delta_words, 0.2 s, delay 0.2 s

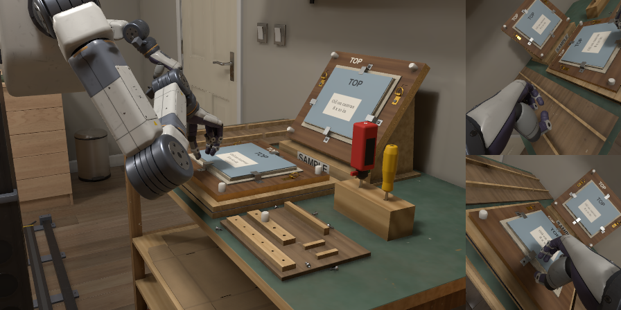R -78 387 1242, 4 100 2, 69 -4 73, 28, tips 15 25 124, 24 68 125, 6 68 125, -10 40 66, -22 39 60. L -207 291 1602, 0 100 0, -100 0 -1, 5, tips 18 -33 106, 18 -61 108, 6 -43 74, -10 -40 66, -21 -39 60. Base. Camera 493, 0 30 95, 100 0 0

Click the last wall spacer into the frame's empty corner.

R right 64 near 107 tipnear 1 tipleft 1 open 1t500499500i500500500m500500500r500500500l500500500 L right 0 tipaway 0 open 1t500500500i500500500m500499500r500500500l500500500
